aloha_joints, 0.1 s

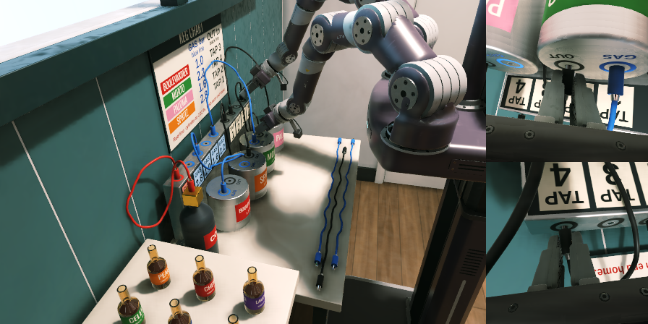R joints 25 49 21 84 -64 -32 31, 610 -335 231, 73 18 -67, -25 97 -1, 14. L joints -47 56 35 65 37 -28 -18, 507 -200 153, 68 -32 -65, 42 91 0, 14. Torso joints 818. Base. Camera 170 891 740, 30 -79 -54, -95 -31 -7
[-0.820, 0.981, 0.605, 1.134, 0.639, -0.487, -0.321, 0.14, 0.445, 0.850, 0.372, 1.463, -1.123, -0.550, 0.546, 0.15, 0.818, 0.000, 0.000, 0.000]

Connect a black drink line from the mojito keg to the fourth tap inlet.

[-0.815, 1.052, 0.589, 1.083, 0.637, -0.471, -0.322, 0.00, 0.445, 0.900, 0.377, 1.428, -1.116, -0.548, 0.537, 0.00, 0.817, 0.000, 0.000, 0.000]
